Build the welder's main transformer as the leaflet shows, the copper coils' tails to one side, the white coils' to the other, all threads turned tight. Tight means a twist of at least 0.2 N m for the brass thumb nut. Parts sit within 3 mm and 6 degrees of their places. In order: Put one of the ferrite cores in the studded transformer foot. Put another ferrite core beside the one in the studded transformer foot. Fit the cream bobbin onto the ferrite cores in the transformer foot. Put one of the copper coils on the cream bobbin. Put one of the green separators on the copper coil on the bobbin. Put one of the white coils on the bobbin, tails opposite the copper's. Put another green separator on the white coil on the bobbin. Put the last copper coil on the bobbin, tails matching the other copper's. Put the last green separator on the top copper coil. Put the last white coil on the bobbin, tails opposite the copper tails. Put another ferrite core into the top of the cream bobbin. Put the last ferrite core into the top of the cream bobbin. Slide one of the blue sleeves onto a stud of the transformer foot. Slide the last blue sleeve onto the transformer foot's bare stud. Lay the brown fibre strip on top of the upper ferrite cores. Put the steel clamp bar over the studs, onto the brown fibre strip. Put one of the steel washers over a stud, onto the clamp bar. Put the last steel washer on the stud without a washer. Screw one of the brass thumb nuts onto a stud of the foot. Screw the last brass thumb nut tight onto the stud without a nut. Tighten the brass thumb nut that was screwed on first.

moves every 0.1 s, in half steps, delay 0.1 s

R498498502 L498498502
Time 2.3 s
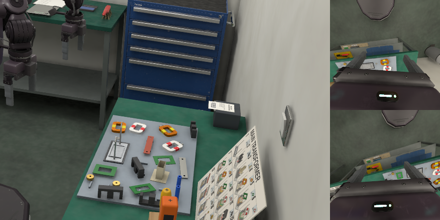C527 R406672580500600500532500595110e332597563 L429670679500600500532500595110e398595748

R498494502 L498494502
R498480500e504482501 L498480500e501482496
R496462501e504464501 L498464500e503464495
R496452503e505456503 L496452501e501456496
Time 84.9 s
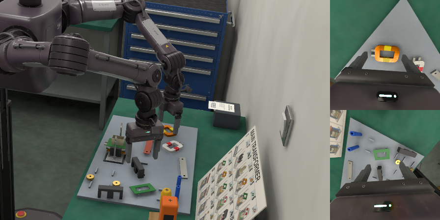C527 R505709565500600500408500460083e451609524 L530736670500600500555500417101e481628712

L498518500
L496510501
hold
L498498500
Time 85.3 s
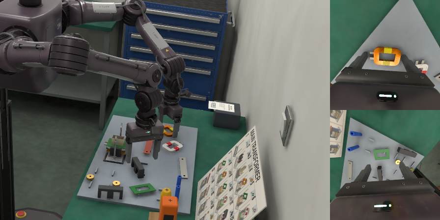C527 R505709565500600500408500460083e451609524 L530740670500600500555500417101e481630711

hold
L498498500502500500479
hold
L498498500500500500500
hold
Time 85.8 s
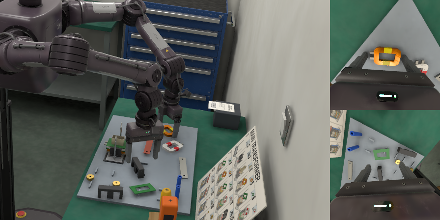C527 R505709565500600500408500460083e451609524 L530740670500600500555500417101e481630711

hold
hold
L498496500
L496482499500502500500
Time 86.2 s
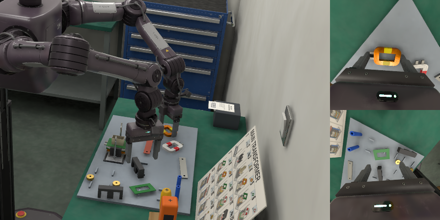C527 R505709565500600500408500460083e451609524 L530740670500600500555500417088e481630711

L493464495500506500500
L481444483500524500500
L467432466500544500500
L452438450500562500500e498450486
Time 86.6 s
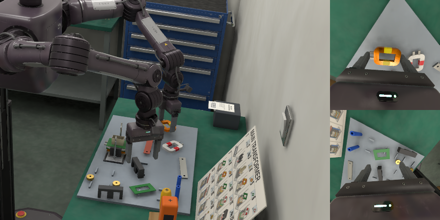C527 R505709565500600500408500460083e451609524 L526729666500600500539500408088e480623713

L443452440500576500500
L438462438500582500500
L438466436500584502500
L440466436500584502500
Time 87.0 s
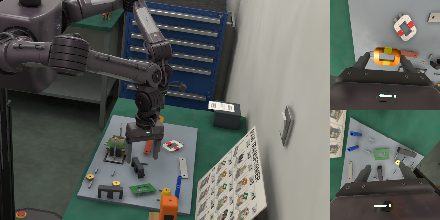C527 R505709565500600500408500460083e451609524 L515721654500600500486500401088e479615710

L440466436500584500500e502464459
L438468436498584500500e500462456
L438468438500582500500
L438466438500582500500
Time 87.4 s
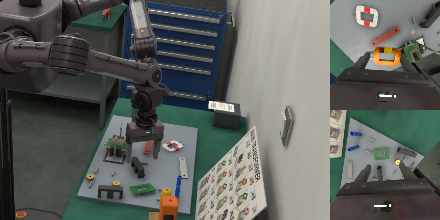C527 R505709565500600500408500460083e451609524 L502714640500600500429500430088e480607702

L438468438500582500500
L443478442500580500500
L447492445498572502500
L457518458498556502500
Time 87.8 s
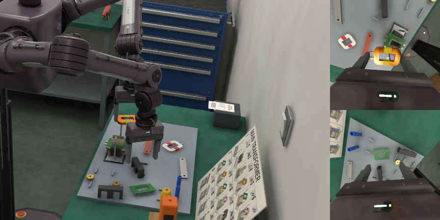C527 R505709565500600500408500460083e451609524 L487709625500600500400500491088e479600688

L472540472500540500500e507514454
L486550486500522500500e509522464
L493548497
L496528503
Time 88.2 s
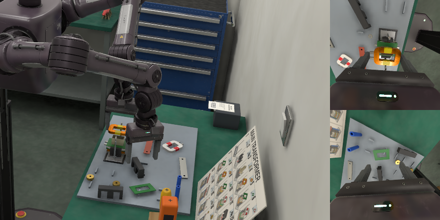C527 R505709565500600500408500460083e451609524 L484718620500600500401500511088e480603681

L499506504498500498500
hold
L496496503500500500500
L498498500
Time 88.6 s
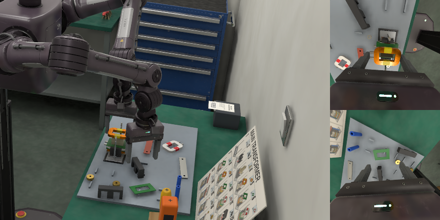C527 R505709565500600500408500460083e451609524 L483720620500600500401500511088e481605680

L498504500
L498512502
L498512502
L498510502
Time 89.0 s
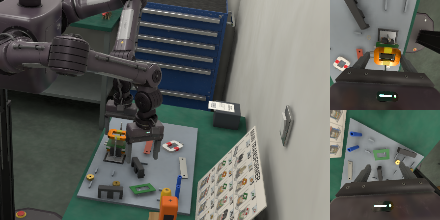C527 R505709565500600500408500460083e451609524 L483722620500600500401500511088e481606680

L499508504
L498508502
hold
hold
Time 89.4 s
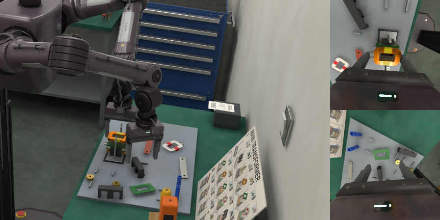C527 R505709565500600500408500460083e451609524 L484725620500600500401500511088e482608679

hold
hold
L496498503
L497498505
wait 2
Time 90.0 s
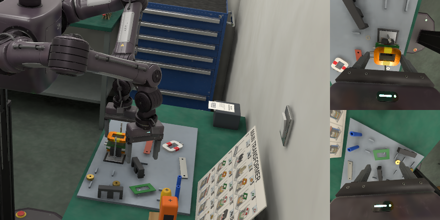C527 R505709565500600500408500460083e451609524 L483725621500600500401500511088e482608679

hold
L498512502
L498526502
L498526502
L498516502
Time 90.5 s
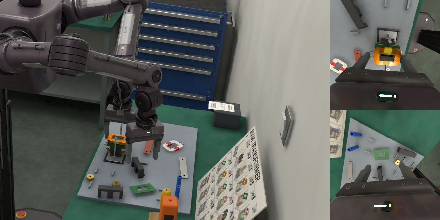C527 R505709565500600500408500460083e451609524 L483728621500600500401500511088e482610678

L498506502
hold
hold
hold
R498518502498500498505 L498500502500500500510
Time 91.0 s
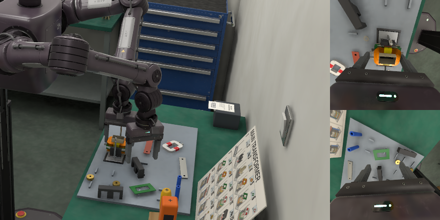C527 R505709565500600500408500460083e451609524 L483730621500600500401500511088e483611678

R501542506495500497500 L498500502500500500507
R506570511487500494500
R511586517478500489500
R509578517476500489500
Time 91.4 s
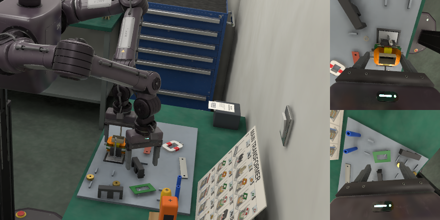C527 R506719566502600495408500460083e455613527 L483730621500600500401500511091e483611678

R504556514482500490500e534542536 L498494502
R499528508e516532516 L496472501
R498506502498500498500e505512503 L498450500
Re502506502 L503436504500496500500
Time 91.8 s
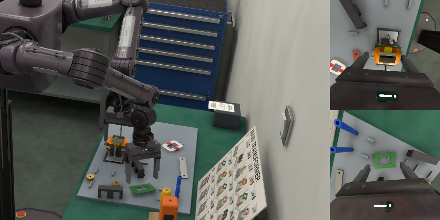C527 R507732569508598482408500460088e462621534 L484728621500600500401500511095e482610678

L511432508500492500500
L529450520500486500500
L549470533500478500500
L571482546500466500500
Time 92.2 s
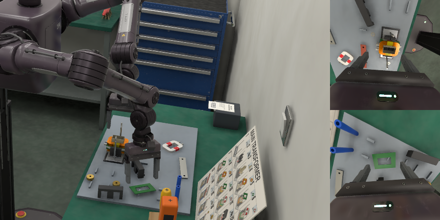C527 R507732569508598482408500460088e462622534 L487715623500600500400500505095e480602684

L587488554500460500500
L591492557500456500500
L589492558500456500500
L591490557500456498500e508528525
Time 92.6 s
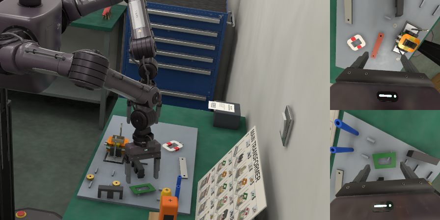C527 R508732569508598482408500460088e462622534 L505712634500600500403500476095e480603693

L589490558502456500500
L589492556502458500500e511532504
L585492552500460498500e512536500
L565492543500468498500e509526495
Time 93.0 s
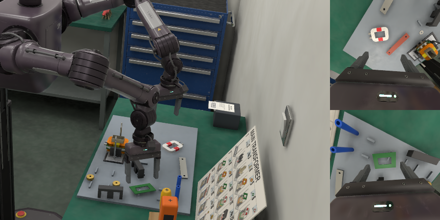C527 R508732569508598482408500460088e462622534 L526710646500600500417500445095e481609698

L543494528500478500500
L520496513
L505496503502498498500
hold
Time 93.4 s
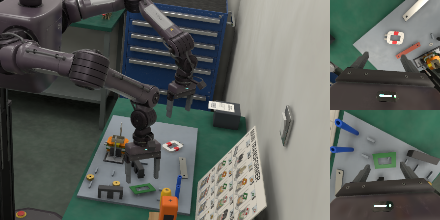C527 R508732569508598482408500460088e462622534 L537709653499600500428499431095e482612697

hold
hold
hold
R498512500e505516503
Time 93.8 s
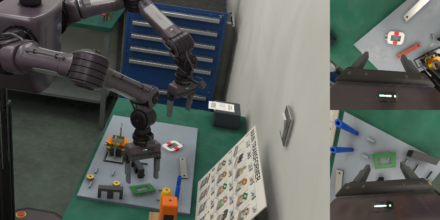C527 R508732569508598482408500460088e462622534 L537709653500600500428500431095e482612697

R498524500e504532499
R500524498e504536499
R500520500e505524503
R498520500e508514511
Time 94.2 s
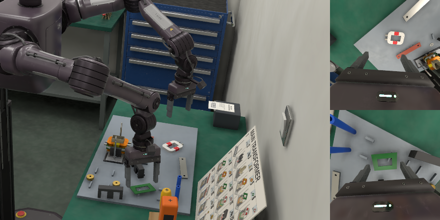C527 R508736569508598482408500460088e462627534 L537709653500600500428501431095e482612697

R498518500
R498510500
hold
hold
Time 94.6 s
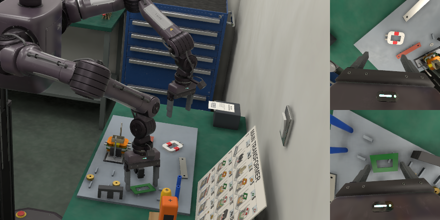C527 R508740569508598482408500460088e463629534 L537709653500600500428500431095e482612697

hold
R498498500500500500481
hold
hold
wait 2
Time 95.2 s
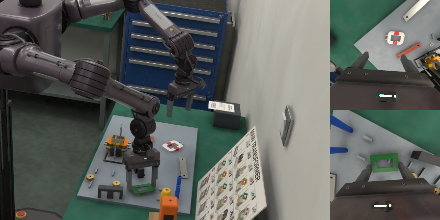C527 R508740569508598482408500460076e463629534 L537709653500600500428500431095e482612697

hold
R496490503500500500492
R496474503
R492452513500504500500
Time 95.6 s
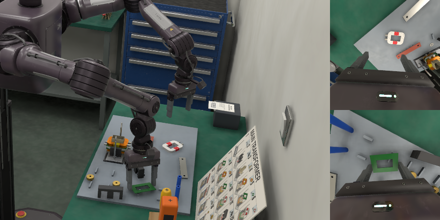C527 R508738569508598482408500460076e463628534 L537709653500600500428500431095e482612697

R484432531502508500500
R471426553506514499500
R461436577508522501500e507474517
R457446591510526501500e516464540
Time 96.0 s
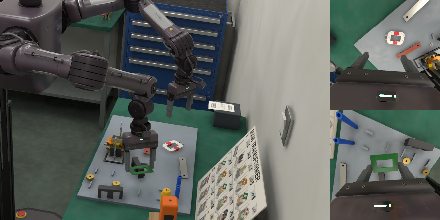C527 R502723580507599485405502470076e462621535 L537709652500600500428501431095e482612697

R454452600510526501500e517458550
R452456600510526503500e516464552
R452456598510528503500e514468553
R452456598510528503500e510466553
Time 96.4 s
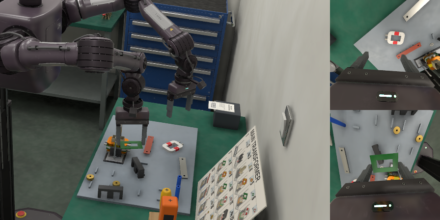C527 R493714599504600491401503488076e465614543 L537709653500600500428500431095e482612697

R453458594510526503500e509478547
R459468581510522503500e511500537
R469488561508518503500e512510529
R479520537505512503500e514522524
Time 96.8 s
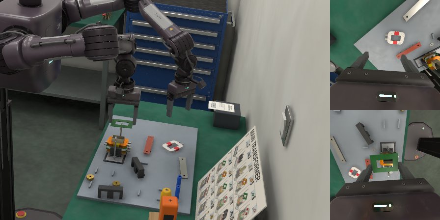C527 R484706619501600498400502507076e467609553 L537709653500600500428500431095e482612697

R490550518502506502500e515534518
R495564507e514540512
R498560500e510534513
R498542498
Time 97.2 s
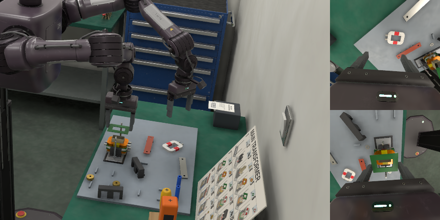C527 R482717623500600499401500511076e470615557 L537709653500600500428500431095e482612697

R498516498
hold
hold
hold
hold
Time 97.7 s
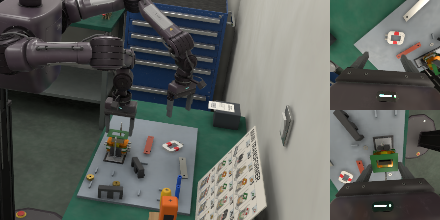C527 R482721623500600499401500511076e471618559 L537709653500600500428500431095e482612697

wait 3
R500506498
R500512498
R498512498
R498510498
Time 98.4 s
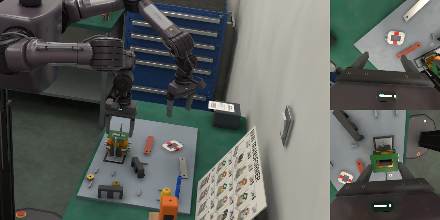C527 R483723623500600499401500511076e471620559 L537709653500600500428500431095e482612697

R498510498
R496508499502500500500
R498504500
hold
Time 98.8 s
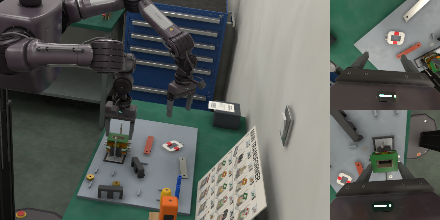C527 R483725623500600500401500511076e471621559 L537709653500600500428500431095e482612697

hold
R498506498
R498512498
R498512498
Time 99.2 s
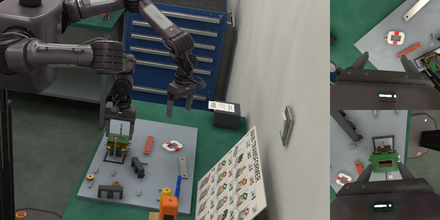C527 R483726623500600500401500511076e471621559 L537709653500600500428500431095e482612697

R498508498
R498504498
hold
hold
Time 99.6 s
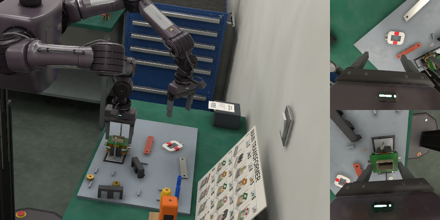C527 R483728623500600500401500511076e472623559 L537709653500600500428500431095e482612697

R498500500500500500510 L498514498500500500505
R498500500500500500508 L497530492
L495550481
L495564468
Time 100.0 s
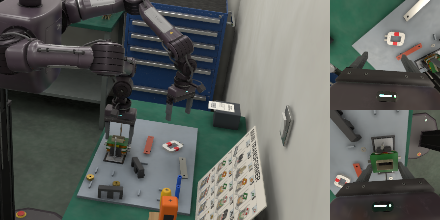C527 R483728623500600500401500511077e472623559 L537714652500600500428500431100e483614696

L492568457
R498494498 L493562451
R496474499 L494550458
R497454496500502498500 L494534473
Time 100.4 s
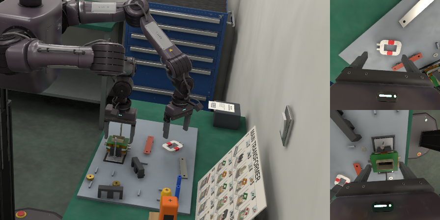C527 R483726623500600500401500511084e471622559 L536730641500600500428500431100e486625686

R506446487500508498500 L494516489
R517448475500518500500
R530462457500532502500e487480464
R545478435500544502500
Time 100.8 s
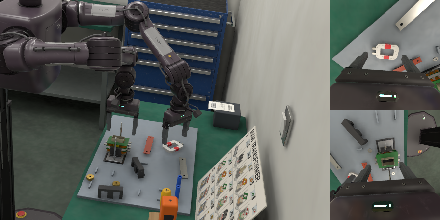C527 R485716619501600500402501521084e469617554 L536732640500600500428500431100e486627685

R555484421500554500500
R558486415500560500500
R558486415500560500500
R558486417500560500500
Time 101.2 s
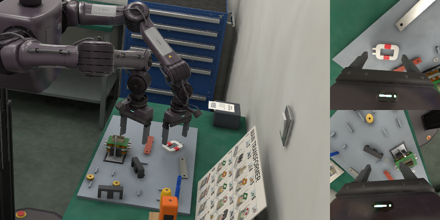C527 R498713601500600500420500560084e465616542 L536732640500600500428500431100e486627685

R558486417498560500500e486500474
R555486421498556498500
R544488439500544498500
R528492457500530500500e498496498
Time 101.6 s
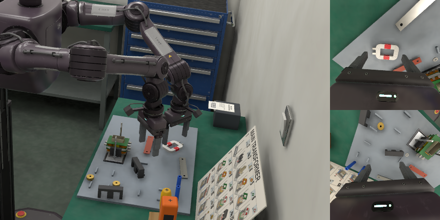C527 R511710583500600500453500588084e461617535 L536732640500600500428500431100e486627685

R513494478500514500500e501490506
Re503498506
hold
hold
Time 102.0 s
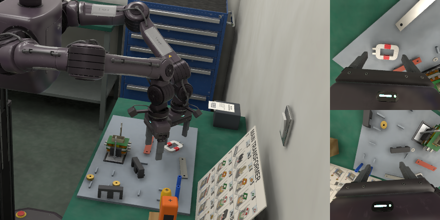C527 R514709579500600500462500592084e460616533 L536732640500600500428500431100e486627685

hold
hold
R498500502
R497500505
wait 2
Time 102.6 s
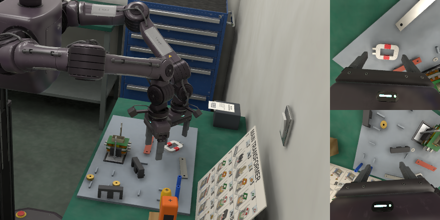C527 R514709579500600500462500592084e460616534 L536732640500600500428500431100e486627685

hold
L498512500
L498524500498500500500
L498524500e503530493
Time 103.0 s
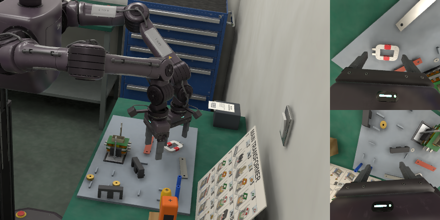C527 R514709579500600500461500592084e460616534 L536734640500600500428500431100e486628684

L496520503e501528494
L496520503e501522490
L496518501e500520488
L498510500
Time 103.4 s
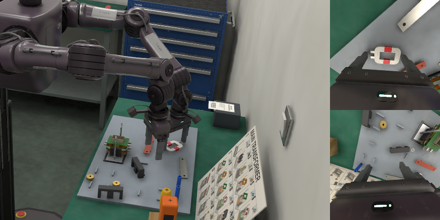C527 R514709579500600500461500592084e460616534 L536739640500600500428500431100e486632684

hold
hold
L496498501
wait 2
L498498500500500500480
hold
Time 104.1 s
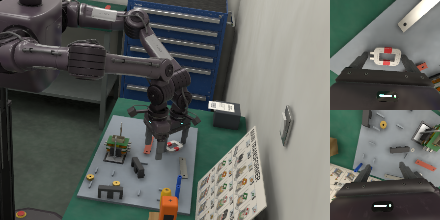C527 R514709579500600500461500592084e461615534 L536740640500600499428500431100e486634684

L496498503
L496498503
hold
hold
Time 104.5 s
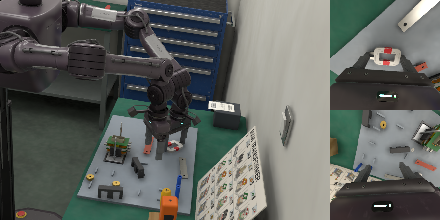C527 R514709579500600500461500592084e460615534 L536740640500600500428500431088e486634684

L496490501500498500500
L494474499500496500500
L483454496500482500500
L464438491500462500500
